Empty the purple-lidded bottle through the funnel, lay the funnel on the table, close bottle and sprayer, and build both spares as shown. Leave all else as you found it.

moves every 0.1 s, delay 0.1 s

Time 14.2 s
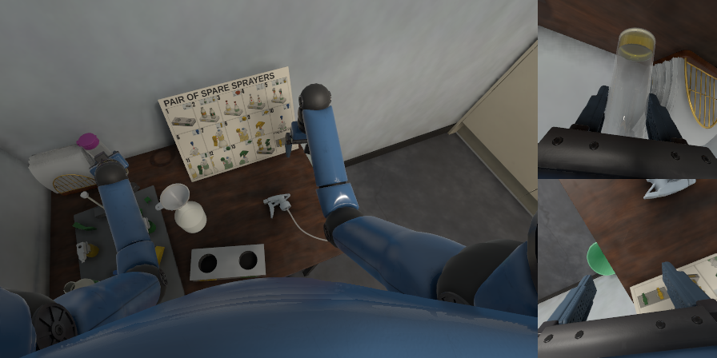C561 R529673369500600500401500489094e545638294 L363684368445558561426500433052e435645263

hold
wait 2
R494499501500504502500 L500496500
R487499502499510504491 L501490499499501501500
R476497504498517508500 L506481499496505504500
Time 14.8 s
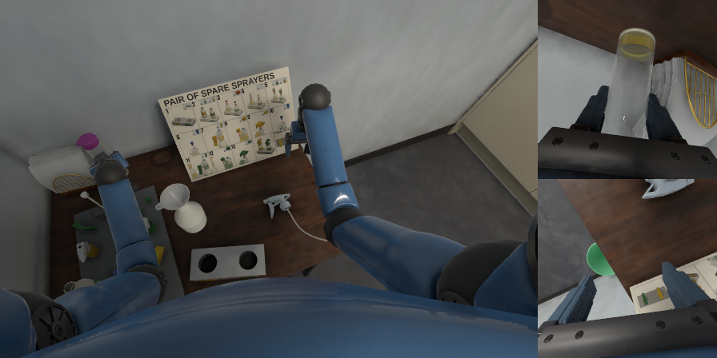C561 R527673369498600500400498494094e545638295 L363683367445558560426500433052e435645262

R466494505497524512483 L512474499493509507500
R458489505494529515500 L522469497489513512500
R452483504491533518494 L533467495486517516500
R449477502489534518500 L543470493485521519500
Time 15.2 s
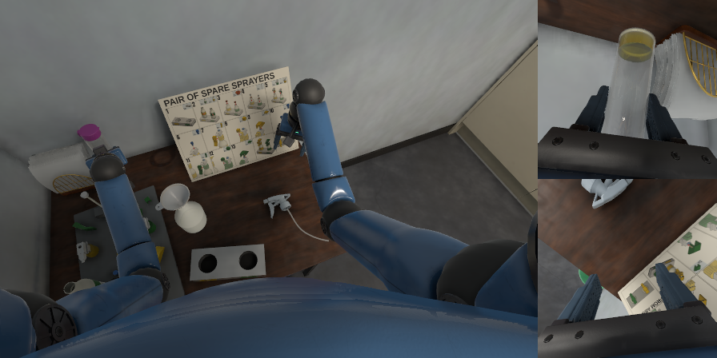C561 R514671371482598497405483526077e543636298 L369673367447559561419485444052e437646260

R448471500486534518500 L549475492486523522500
R448466497484533516500 L553479491487524524500
R449462495482532514500 L553481491489524525500
R449459492479532513500 L549484491492522524500
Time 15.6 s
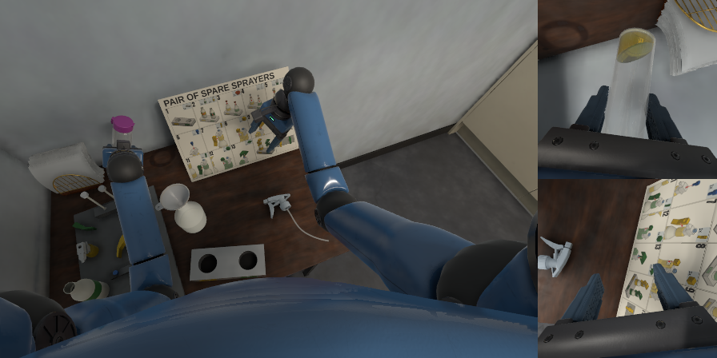C561 R489657371453588494442475578071e538632303 L392661363450555567418445484052e445649248

R449459490478531512503 L542487492494520521500
R449461489476530510500 L531491495496515515500
R449463488475530509500 L519494498498509509500
R450469488474530508500 L509497499500504504500
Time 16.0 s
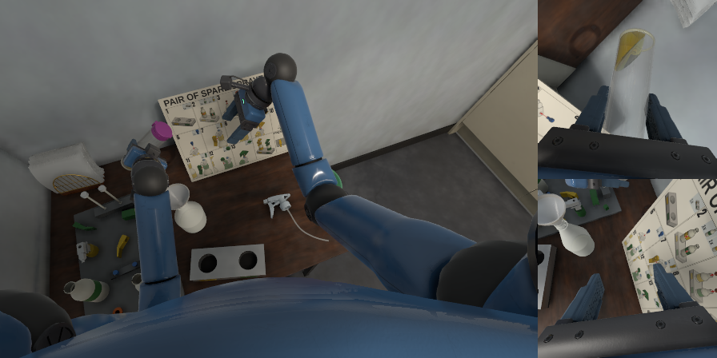C561 R469642367438578491481496598071e533629305 L407656360454548574434425508052e447649241

R452476488473528508496
R458485490474525507500 L500500500
R466492492478521507500 L500500500500500500500
R477498495484515505506
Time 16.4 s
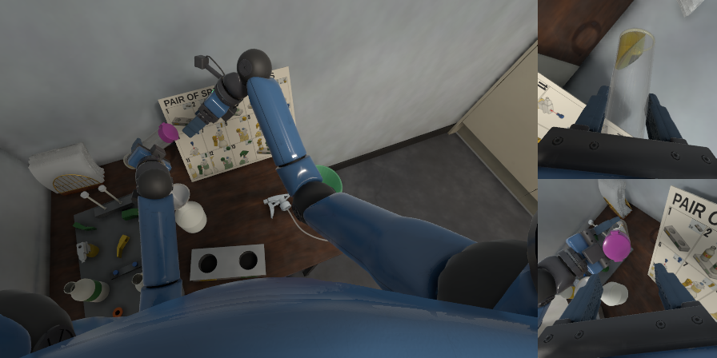C561 R448631362427567491521535591074e526627304 L410656360455547576437423510052e447649239

R487501497490509503500
R494501499495504502500
hold
hold
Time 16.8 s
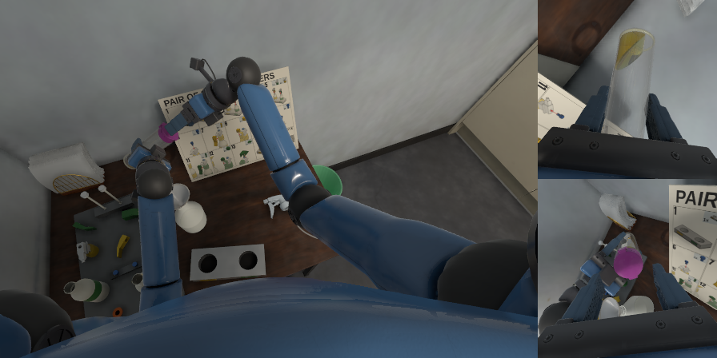C561 R441631360422562491532552579070e524627303 L410656360455547576437423510052e447649239

hold
hold
hold
hold
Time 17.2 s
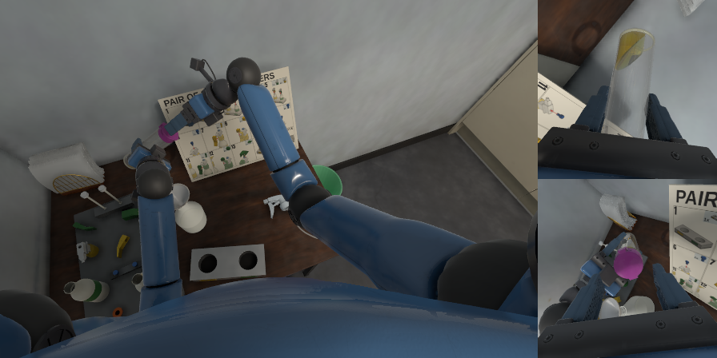C561 R441631360422562491532552579070e524627303 L410656360455547576437423510052e447649239

R498501500500501500500
R495503500499501500500
R491507500498501500500
R488509500498502500500
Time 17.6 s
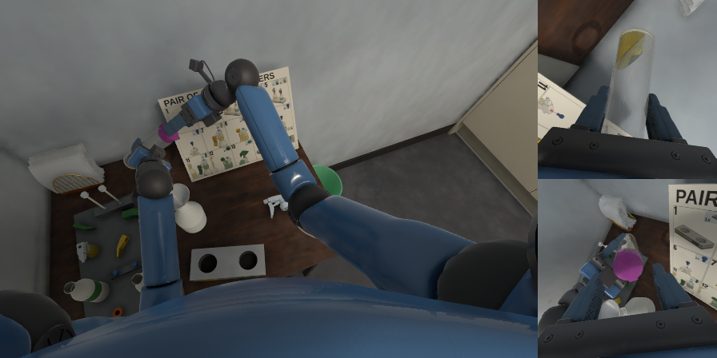C561 R440632360422561491533553579070e524627303 L410656360455547576437423510052e447649239

R486511499
R485511499499501499500
R488509499
R491506499
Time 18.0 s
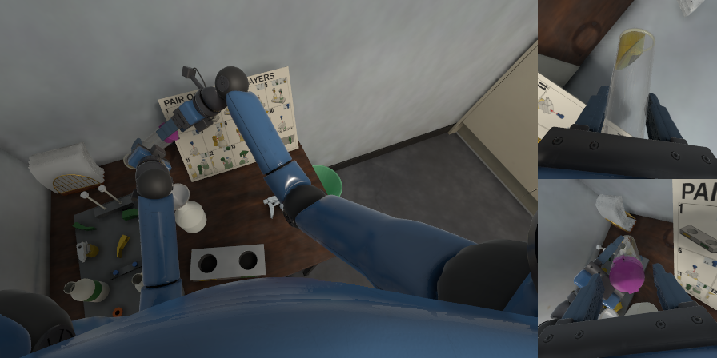C561 R433637360422562491534554577070e521626302 L410656360455547576437423510052e447649239

R495504500
R497502500
R499501499
hold
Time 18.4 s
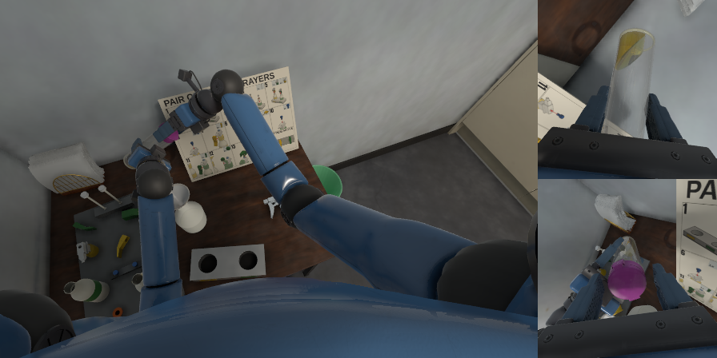C561 R431638360422562492535554577070e520626302 L410656360455547576437423510052e447649239

R500500499500500500460
R500500500500500500460
R500500500500500500460
hold
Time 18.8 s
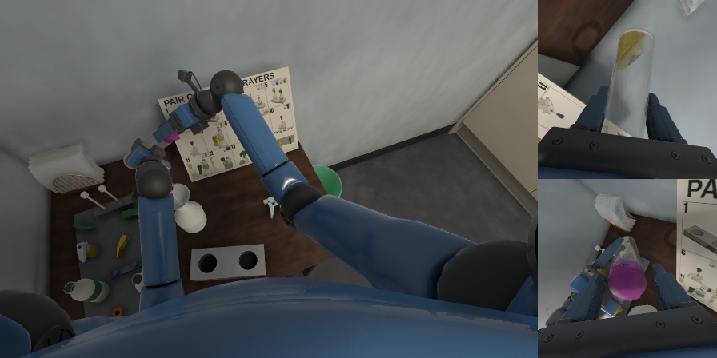C561 R431639360422562492535554577063e520626302 L410656360455547576437423510052e447649239

R501499500500500500460
R501499500500500500490
R500499500500500500490
R500499500500500500490
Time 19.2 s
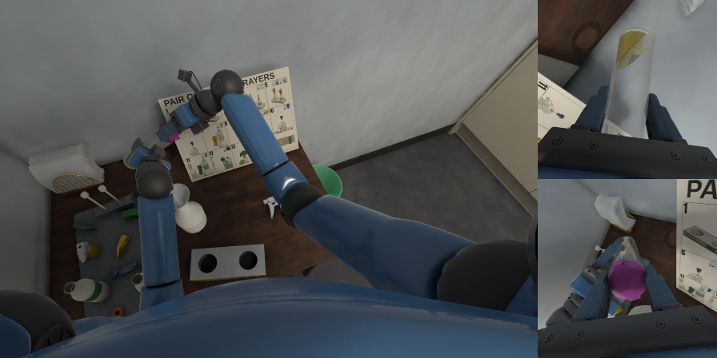C561 R431638360422562491535554577049e520626302 L410656360455547576437423510052e447649239

hold
hold
hold
hold
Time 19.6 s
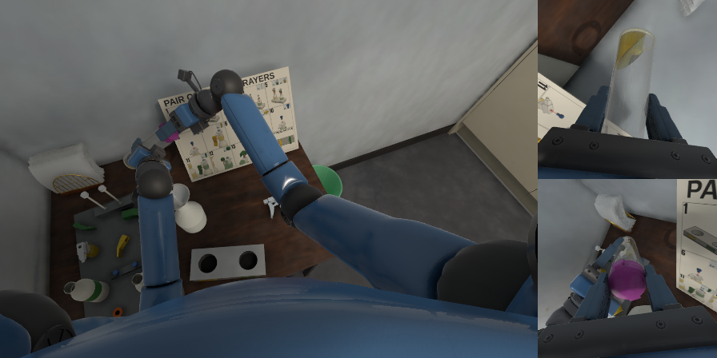C561 R431638360422562491535554577049e520626302 L410656360455547576437423510052e447649239

hold
hold
R501499499
hold
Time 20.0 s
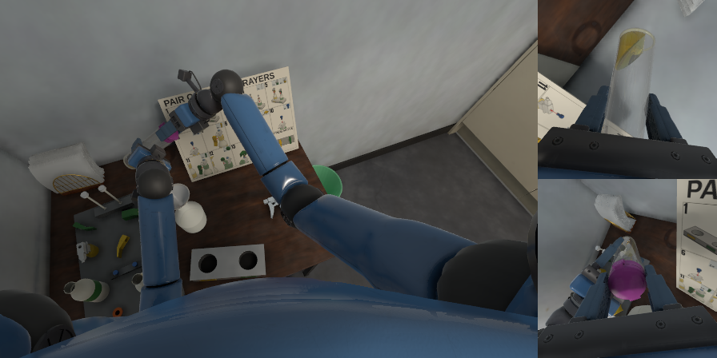C561 R431638360422562491535554577049e520626302 L410656360455547576437423510052e447649239

hold
hold
R501499500505496501500 L499500500499501500500
R501499500511491502500
